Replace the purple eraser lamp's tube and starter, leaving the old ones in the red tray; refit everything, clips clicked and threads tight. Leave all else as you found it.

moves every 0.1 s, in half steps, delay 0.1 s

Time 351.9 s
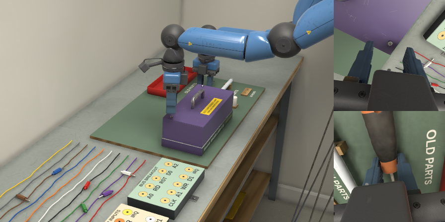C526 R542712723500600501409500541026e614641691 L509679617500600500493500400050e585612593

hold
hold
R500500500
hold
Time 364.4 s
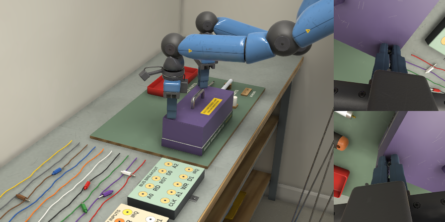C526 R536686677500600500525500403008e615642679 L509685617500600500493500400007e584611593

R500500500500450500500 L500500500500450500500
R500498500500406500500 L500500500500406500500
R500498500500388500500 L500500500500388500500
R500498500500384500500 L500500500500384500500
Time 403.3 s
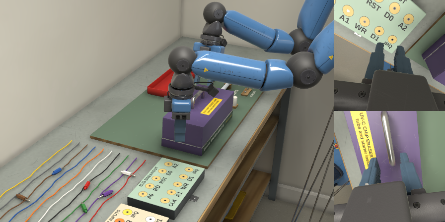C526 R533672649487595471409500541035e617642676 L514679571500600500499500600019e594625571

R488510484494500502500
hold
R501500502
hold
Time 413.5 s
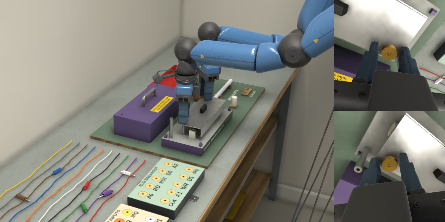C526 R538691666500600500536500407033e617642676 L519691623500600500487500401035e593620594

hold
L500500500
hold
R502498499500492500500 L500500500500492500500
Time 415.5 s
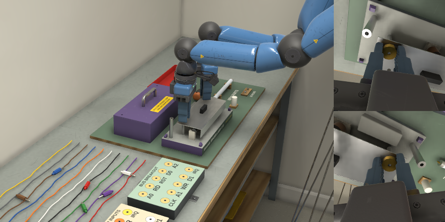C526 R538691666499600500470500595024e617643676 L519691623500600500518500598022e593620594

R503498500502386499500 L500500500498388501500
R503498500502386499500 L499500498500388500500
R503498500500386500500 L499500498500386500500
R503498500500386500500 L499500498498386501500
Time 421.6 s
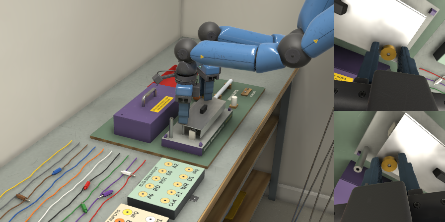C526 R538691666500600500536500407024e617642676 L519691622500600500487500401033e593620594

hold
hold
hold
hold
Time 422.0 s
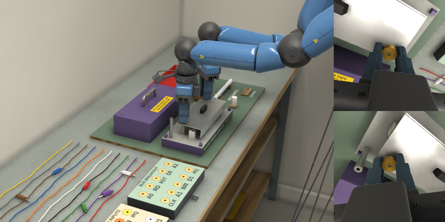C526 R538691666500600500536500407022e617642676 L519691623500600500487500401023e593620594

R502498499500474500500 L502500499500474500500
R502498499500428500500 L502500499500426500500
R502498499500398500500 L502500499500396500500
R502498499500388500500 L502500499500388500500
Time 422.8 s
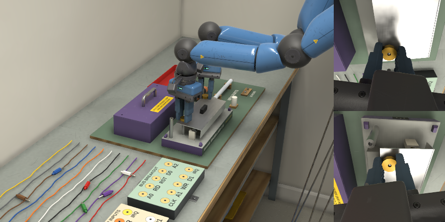C526 R538691666500600500600500492022e617643676 L519691623500600500584500446023e593620594

R502498499500386500500 L502498499500386500500
R502498499500386500500 L502498499500386500500
R502498499500388500500 L502498499499386498500
R502498499500388500500 L502498499499386498500
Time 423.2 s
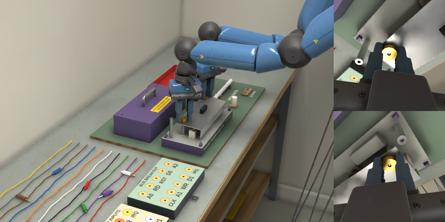C526 R538691666500600500570500572022e617643676 L519691623500600500595500530023e593620594

R502498499500386500500 L502498499500388500500
R502498499500386500500 L502498499500388500500
R503498500500386500500 L502498499500386500500
R503498500500386500500 L502498499500386500500
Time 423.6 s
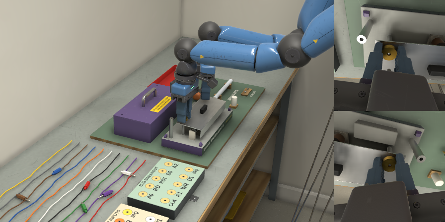C526 R538691666500600500491500600022e617643676 L519691623500600500539500592023e593620594

R503498500500386500500 L502498499500386500500
R503498500500386500500 L500498497500386500500
R503498500501386502500 L500498497499386498500
R503498500501388502500 L500498497499386498500
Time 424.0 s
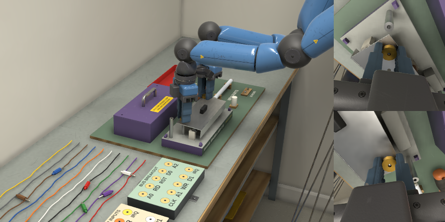C526 R538691666500600500417500556022e617643676 L519691623500600501454500589023e593620594

R503498500500388500500 L500498497497386500500
R503498500502386499500 L500498497497386500500
R503498500501386502500 L500498497497386500500
R503498500501386502500 L502498499500386500500
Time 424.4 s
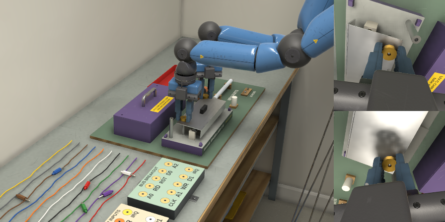C526 R538691666500600500404500473022e617643676 L519691623500600500402500522023e593620594

R503498500500412500500 L502498499500412500500
R502498499500458500500 L502500499500458500500
hold
hold
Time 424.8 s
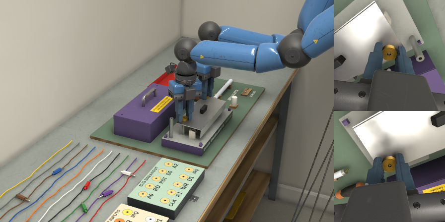C526 R538691666500600500437500422022e617643676 L519691623500600500408500461023e593620594

R500498500500500500511 L502500499500502500510
hold
hold
hold
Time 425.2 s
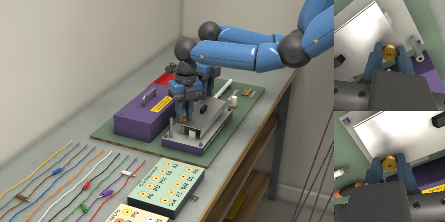C526 R538691666500600500437500422033e617643676 L519691623500600500408500462023e593620594

hold
L500498500
R503500500500508500500 L500498500500508500500
R503500500500550500500 L500498500500548500500
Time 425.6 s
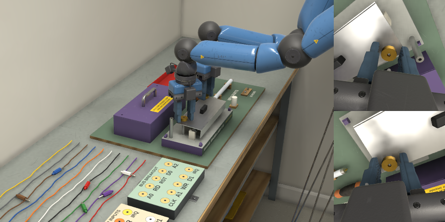C526 R538691666500600500437500423033e617642676 L519691622500600500407500462033e593620594

R500500500500592500500 L500500500500590500500
R500500500500610500500 L500500500500608500500
R500500500500612500500 L500498500500614500500
R500500500500612500500 L500498500500614500500
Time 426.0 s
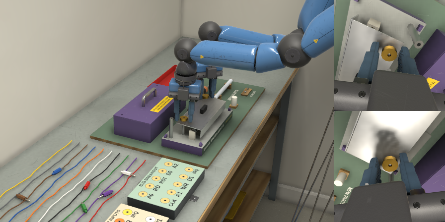C526 R539691666500600500402500480033e617643676 L519691622500600500404500529033e593620594

R500498500500614500500 L501500502500614500500
R500498500500614500500 L501500502500614500500
R500500500500614500500 L500498500500614500500
R500500500500614500500 L500498500502614499500
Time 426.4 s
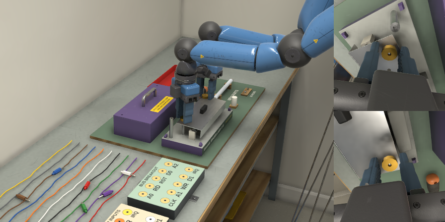C526 R538691666500600500422500562033e617643676 L519691622500600500461500592033e593620594

R500500500500614500500 L500500500502614499500
R500500500497614500500 L500500500500612500500
R500500500498614501500 L500498500500612500500
R501498502500614500500 L500498500500614500500
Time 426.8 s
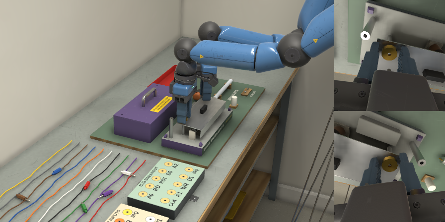C526 R538691666500600500498500600033e617643676 L519691622500600500545500589033e593620594

R502498499500612500500 L500500500501614502500
R500500500500612500500 L500500500500614500500
R500500500500614500500 L500500500500614500500
R500500500498614501500 L501498502502612499500
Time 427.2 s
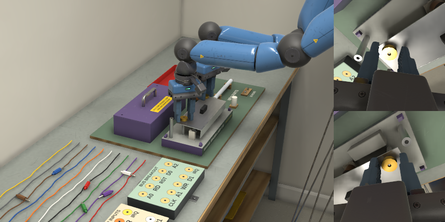C526 R538691666500600500575500566033e617643676 L519691622500600500597500522033e593620594

R500500500498614501500 L500500500500612500500
R500500500499614498500 L500500500500614500500
R500498500499612498500 L501500502500614500500
R502498499500612500500 L500498500500614500500
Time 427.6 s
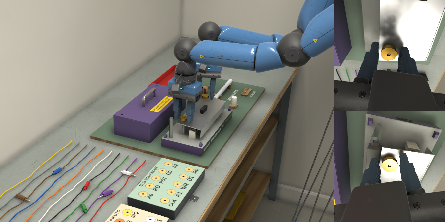C526 R538691666500600500599500485033e617642676 L519691623500600500580499440033e592620595

R503500500500614500500 L500498500500614500500
R500500500500614500500 L500498500502612499500
R500498500500606500500 L500500500502604499500
R500498500500566500500 L502500499501566502500
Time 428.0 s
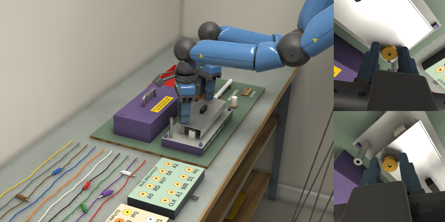C526 R538691666500600500553500415033e617642676 L519691623501600500507500400033e592620595

hold
hold
L500500500500500500500
hold
R500500500500500500467 L500500500500500500467
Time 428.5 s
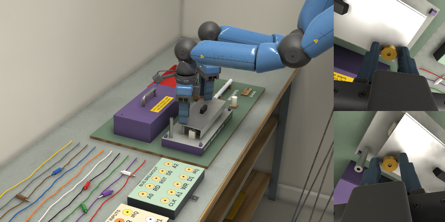C526 R538691666500600500536500407033e617642676 L519691623500600500487500401033e593620594

hold
hold
hold
hold
hold
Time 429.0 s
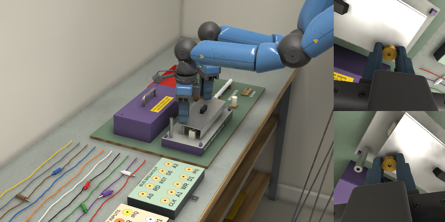C526 R538691666500600500536500407023e617642676 L519691623500600500487500401023e593620594

R501500502501492502500 L500498500500492500500
R501500502501452502500 L500498500499452498500
R500500500500408500500 L500498500499408498500
R500500500500390500500 L500498500500390500500
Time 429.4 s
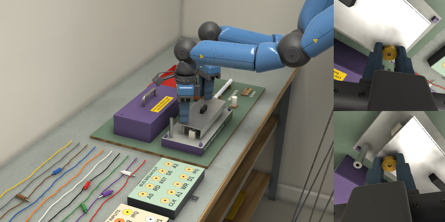C526 R538691666500600499559500419023e617643676 L519691623501600500513500401023e592620594

R500498500501388502500 L500498500498388501500
R501498502501386502500 L500498500498386501500
R501498502501386502500 L500498500500386500500
R500498500501388502500 L500498500499386498500
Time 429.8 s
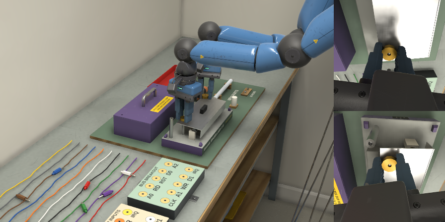C526 R538691666500600500600500492023e617643676 L519691623500600500584500446023e593620594

R500498500500386500500 L500498500499386498500
R500498500500386500500 L500498500499386498500
R500498500500386500500 L500498500499386498500
R500498500500386500500 L500498500499388498500
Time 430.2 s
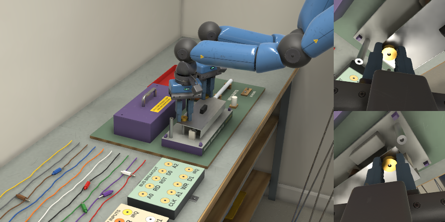C526 R538691666500600500570500571023e617642676 L519691623500600500595500530023e593620594

R501498502500386500500 L500498500500388500500
R501498502500388500500 L500498500500386500500
R500498500500388500500 L500498500500386500500
R500498500500386500500 L500498500500386500500
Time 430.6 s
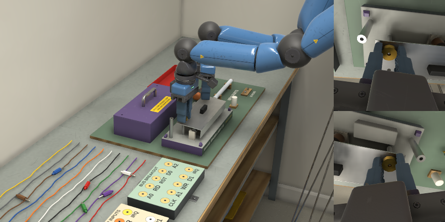C526 R538691666500600500491500600023e617643676 L519691623500600500538500592023e593620594

R500498500500386500500 L500498500499386498500
R500498500500386500500 L500498500499386498500
R500498500500386500500 L500498500498386501500
R500498500500386500500 L500498500498386501500
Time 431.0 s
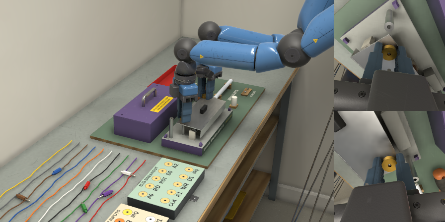C526 R538691666500600500418500557023e617642676 L519691623501600501454500589023e592620594

R500498500500386500500 L500498500497386500500
R500498500500386500500 L500498500499388498500
R500498500500386500500 L500498500500388500500
R500498500500388500500 L500498500499386498500
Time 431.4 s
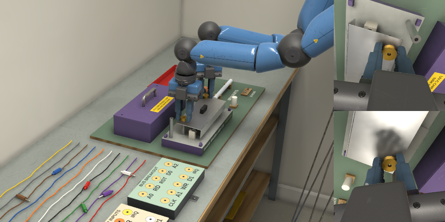C526 R538691666500600500404500473023e617642676 L519691623500600500403500522023e593620594

R500498500500394500500 L500498500499394498500
R500498500500434500500 L500498500500434500500
hold
hold
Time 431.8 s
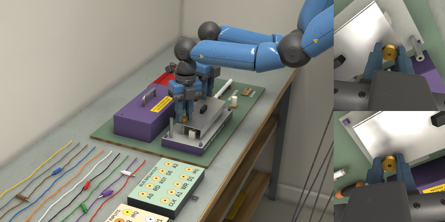C526 R538691666500600500437500422023e617642676 L519691623500600500408500461023e593620594

L500498500500500500500
hold
R501500502500500500510 L500498500500500500510
hold
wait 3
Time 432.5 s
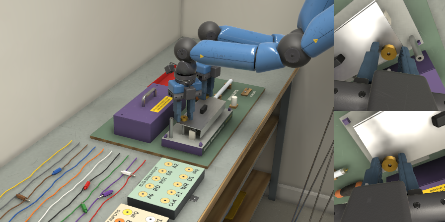C526 R538691666500600500437500422034e617642676 L519691623500600500408500461033e593620594

hold
R502498499500508500500 L502500499500508500500
R500498497500548500500 L502500499500548500500
R500500500500590500500 L502500499500592500500
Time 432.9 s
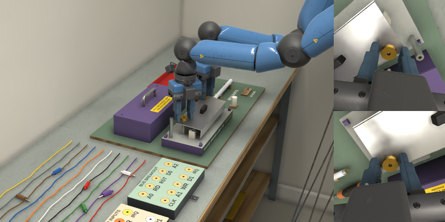C526 R538691666500600500431500428033e617642676 L519691623500600500405500468033e593620594

R500500500501610502500 L500500500500610500500
R500500500500614500500 L501500502500612500500
R500500500500614500500 L501498502500614500500
R500498500500614500500 L500500500500614500500
